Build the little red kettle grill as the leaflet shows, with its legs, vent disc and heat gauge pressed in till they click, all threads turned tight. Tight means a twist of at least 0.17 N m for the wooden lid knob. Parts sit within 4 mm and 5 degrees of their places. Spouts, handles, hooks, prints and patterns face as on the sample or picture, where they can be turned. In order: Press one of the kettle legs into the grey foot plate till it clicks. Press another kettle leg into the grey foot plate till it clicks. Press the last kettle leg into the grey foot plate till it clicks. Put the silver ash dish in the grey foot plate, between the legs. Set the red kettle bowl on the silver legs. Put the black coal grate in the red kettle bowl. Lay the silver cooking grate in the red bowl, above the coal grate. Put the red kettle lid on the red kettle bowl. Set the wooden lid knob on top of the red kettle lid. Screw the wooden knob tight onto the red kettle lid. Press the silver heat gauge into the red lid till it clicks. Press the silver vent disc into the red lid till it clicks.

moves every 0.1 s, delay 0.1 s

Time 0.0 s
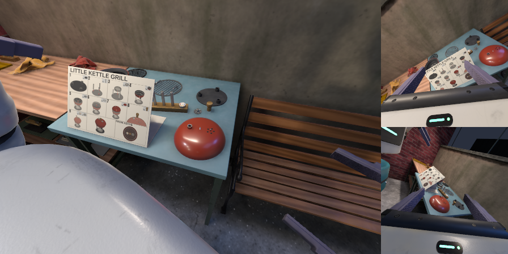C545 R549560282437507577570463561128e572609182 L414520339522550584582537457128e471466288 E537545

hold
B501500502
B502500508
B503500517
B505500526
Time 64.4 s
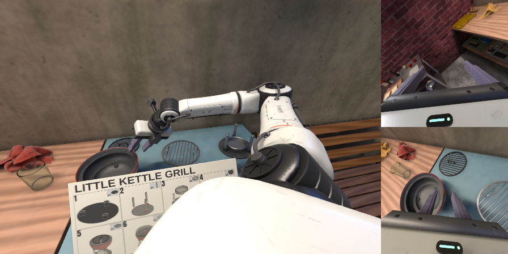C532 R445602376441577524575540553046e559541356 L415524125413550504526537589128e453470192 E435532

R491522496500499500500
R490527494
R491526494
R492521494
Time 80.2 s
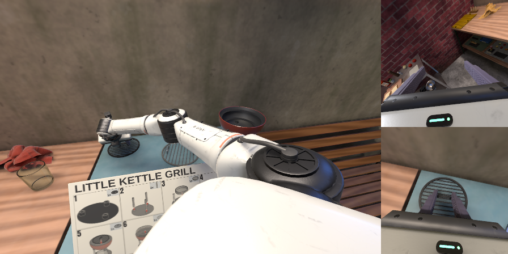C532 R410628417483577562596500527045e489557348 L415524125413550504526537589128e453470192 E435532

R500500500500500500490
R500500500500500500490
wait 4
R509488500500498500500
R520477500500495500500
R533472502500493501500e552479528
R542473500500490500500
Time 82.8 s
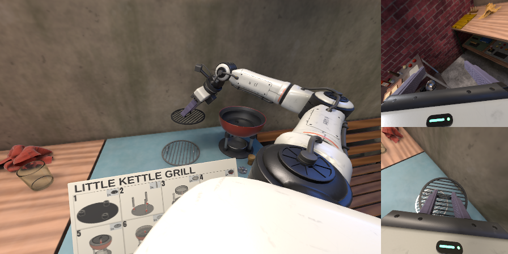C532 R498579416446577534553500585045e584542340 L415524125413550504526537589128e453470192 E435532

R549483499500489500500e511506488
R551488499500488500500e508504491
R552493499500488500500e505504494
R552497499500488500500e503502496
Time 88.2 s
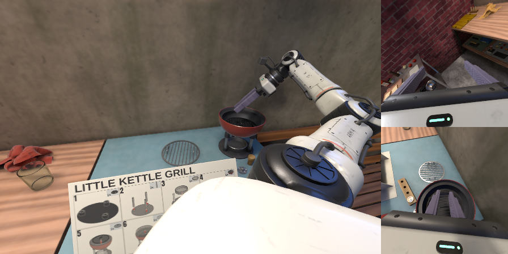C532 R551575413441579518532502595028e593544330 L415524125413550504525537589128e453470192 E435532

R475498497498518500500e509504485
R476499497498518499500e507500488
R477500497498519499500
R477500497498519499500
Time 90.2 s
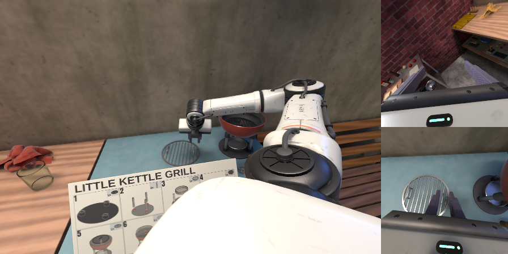C532 R505616405502586550600500495028e574537349 L415524125413550504526537589128e453470192 E435532

hold
hold
hold
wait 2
R501508503
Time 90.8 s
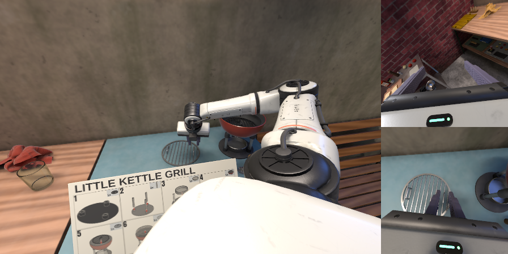C532 R505617405503586550600500493028e572538350 L415524125413550504526537589128e453470192 E435532

R501516507
R501517507
R501515506
R501513506
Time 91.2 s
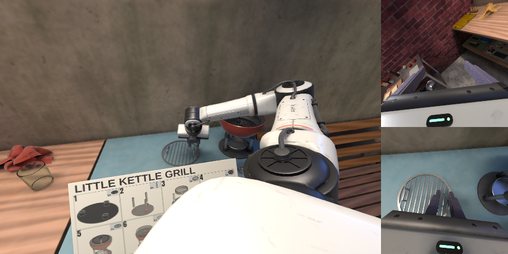C532 R505623408503586550600500493028e569538351 L415524125413550504526537589128e453470192 E435532

R500512506
R500507503
R500502501
R500500500
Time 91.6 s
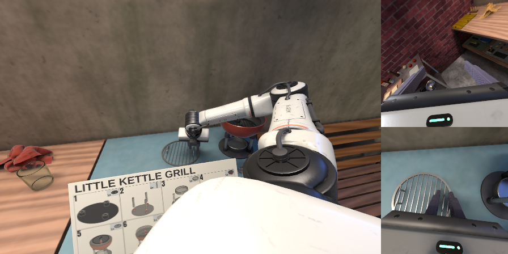C532 R505628410503586550600500493028e568539352 L415524125413550504526537589128e453470192 E435532

R500500500500499500472
hold
R500500500500500500500
hold
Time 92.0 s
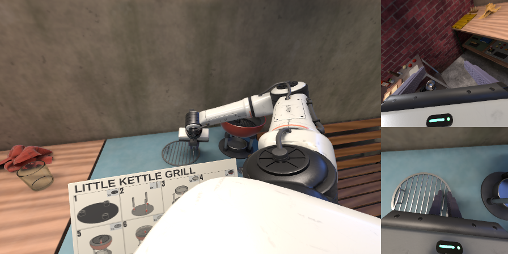C532 R505628410503586550600500494007e568539352 L415524125413550504526537589128e453470192 E435532

hold
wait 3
R504484500
R508468501e516497491
R513455502
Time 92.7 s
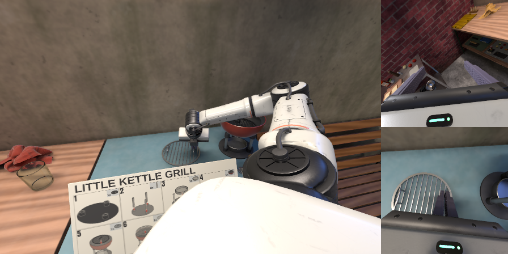C532 R506625409503586550600500494005e569538351 L415524125413550504526537589128e453470191 E435532

R518450502
R521448503
R521449504
R521449504
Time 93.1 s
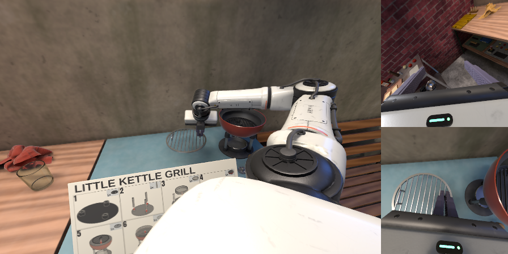C532 R515602411503587550600500494005e581535343 L415524125413550504525537589128e453470192 E435532

R521450504e512500489
R524451504e512502489
R528455504e511500489
R536466506e514498485
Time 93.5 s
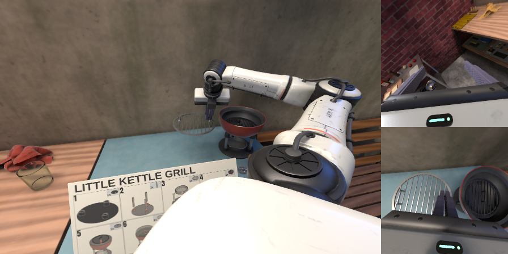C532 R525580412503587550600500494005e586535338 L415524125413550504526537589128e453470192 E435532

R545477507e518501480
R550488508
R552495508
R553499508
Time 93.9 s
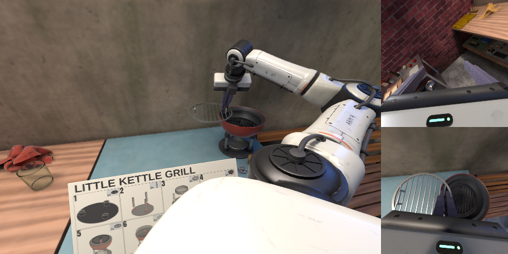C532 R545572415503587550600500494005e594535328 L415524125413550504526537589128e453470192 E435532

R553500508
R552501508e511506482
R549503508e508508487
R538508506
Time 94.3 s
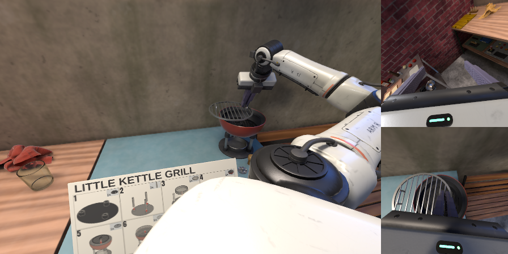C532 R566572419503587550600500494005e598536322 L415524125413550504526537589128e453470192 E435532

R524512503
R511509501
hold
R500499499500500501500
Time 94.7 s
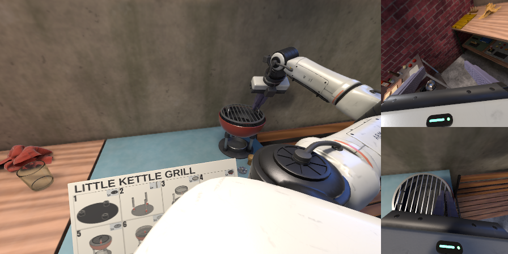C532 R578577421503586550600500494005e600538318 L415524125413550504526537589128e453470192 E435532

hold
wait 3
R499498500500500501500
hold
hold
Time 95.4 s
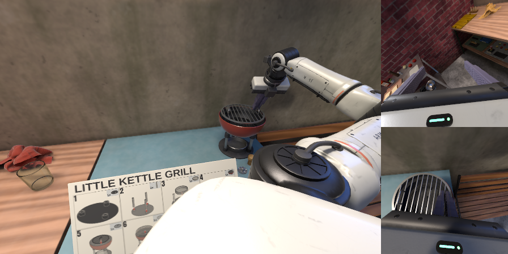C532 R578576421503586550600500494005e600538318 L415524125413550504526537589128e453470192 E435532

R500499499500500501500
R500500499
R501505498499501502500
R502510497498501503500
R502511497
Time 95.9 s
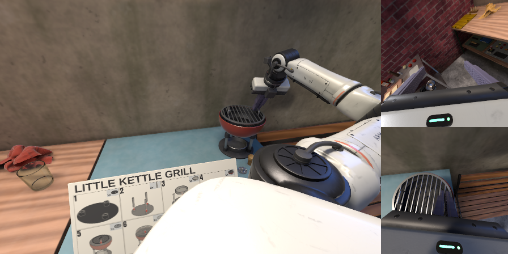C532 R579579420502587549600502493005e601539318 L415524125413550504526537589128e453470192 E435532

R500510498
R499510499
R499509500
hold
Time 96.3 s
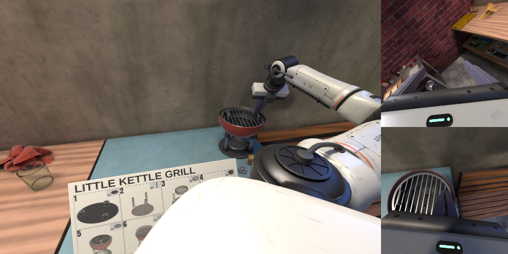C532 R579583420501587549600503493005e601540317 L415524125413550504526537589128e453470192 E435532

R500502499499500501500
hold
hold
R500502499499501501513
hold
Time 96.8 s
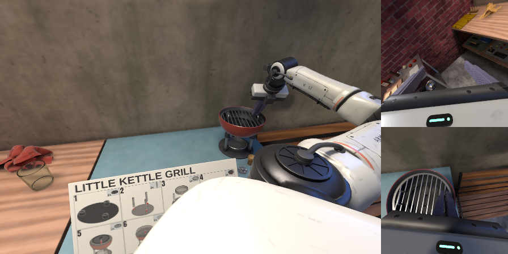C532 R579584420502587549600502492005e601540317 L415524125413550504526537589128e453470192 E435532

R500502500499500501500
hold
R500501500
hold
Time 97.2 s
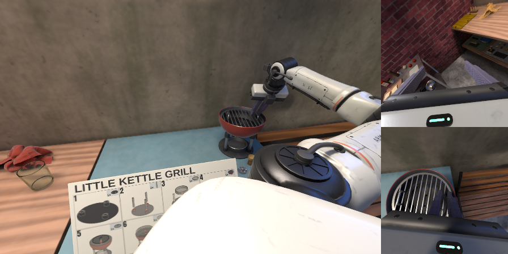C532 R579584420501587549600503492018e601540317 L415524125413550504526537589128e453470192 E435532

hold
hold
R500486498e499499502
R496473494500499500500
R479476487501494500500
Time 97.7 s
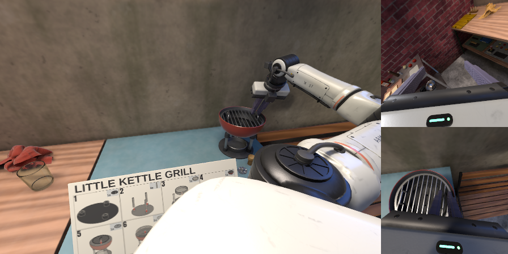C532 R578579418501587549600503493018e601540317 L415524125413550504526537589128e453470192 E435532

R461485481502490501500
R452491478502488502500e503506494
R450495477502487502500
R450497476502486502500
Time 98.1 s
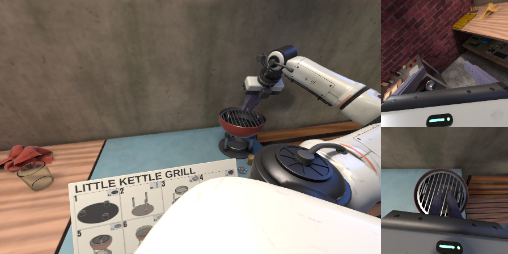C532 R559574409491586551599505510018e602541314 L415524125413550504525537589128e453470192 E435532

R450496476502486502500
R450496476502486502500e499504502
R450496476502485502500e498506505
R450496476502485502500e496506509
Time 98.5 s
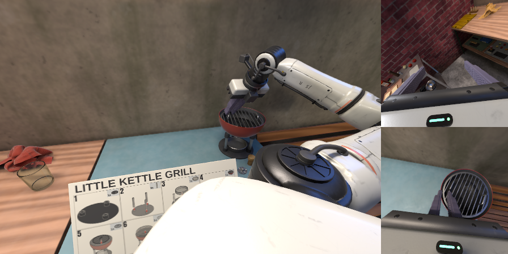C532 R537572398478583551595506532018e602542315 L415524125413550504526537589128e453470192 E435532

R449496475502485502500
R450496475502485502500
R450496475502486502500
R450496475502486502500e490501519
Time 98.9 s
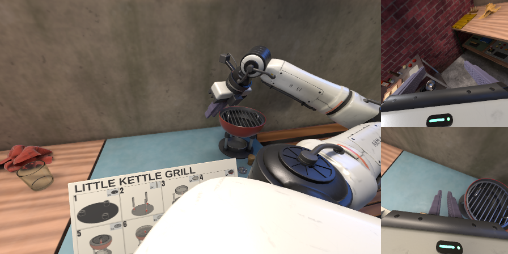C532 R514570387465581547585507552018e599542321 L415524125413550504526537589128e453470192 E435532

R450496475502485502500e486502523
R451496475502485502500
R451496475502485502500
R450496475502485502500
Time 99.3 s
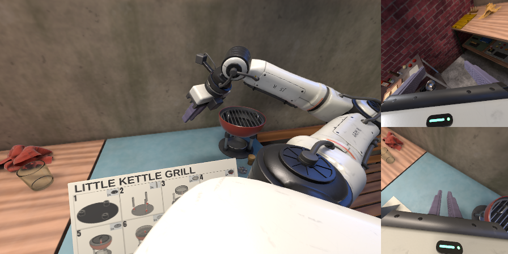C532 R492568376453578541571506570018e592541332 L415524125413550504526537589128e453470192 E435532

R450496475503485502500
R451496474503485503500
R451496474502485503500
R451496474502486502500
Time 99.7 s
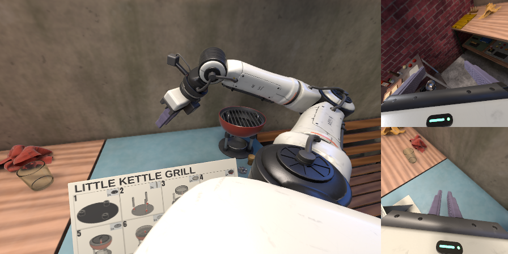C532 R470566365442575532553505585018e580539344 L415524125413550504526537589128e453470192 E435532

R451495474502486502500
R451495474502486502500
R452496474503486502500
R452496474503486502500
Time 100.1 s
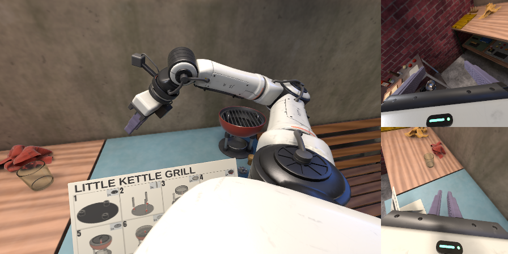C532 R448564353435573521534503594018e561539356 L415524125413550504526537589128e453470192 E435532

R454496475502487502500
R461496479502489502500e464498510
R470497484502492502500e472497506 Le500499500
R479498488501494501500e480497503
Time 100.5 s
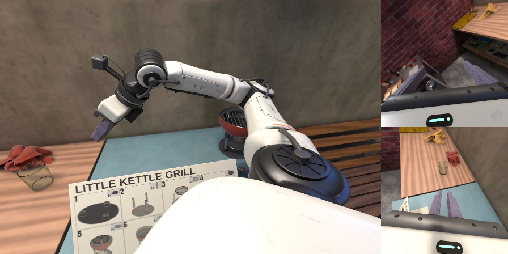C532 R431564344431571512517500598018e544539361 L415525125413550504525537589128e453470192 E435532

R486498492500496501500e486500502
R493498497500498501500
hold
hold
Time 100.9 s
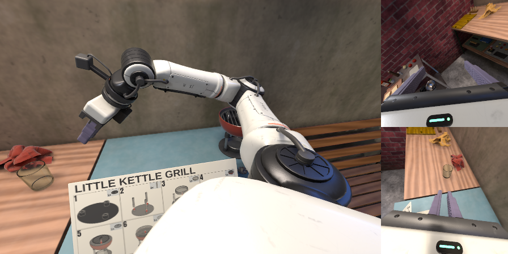C532 R427563342430571510514500599018e540539361 L415524125413550504526537589128e453470192 E435532

hold
hold
B494500504
B482500510
B470500517
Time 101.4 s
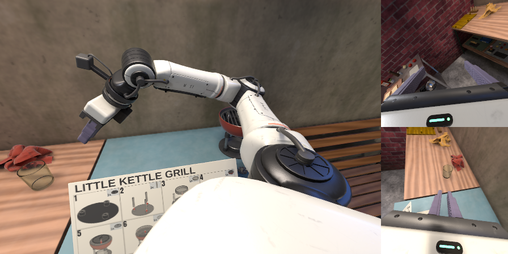C532 R427563342430571510514500599018e541539361 L415524125413550504526537589128e454470191 E435532

R503498498 B459499524
R501499498 B450498529
B443498533
L502499499 B439498535
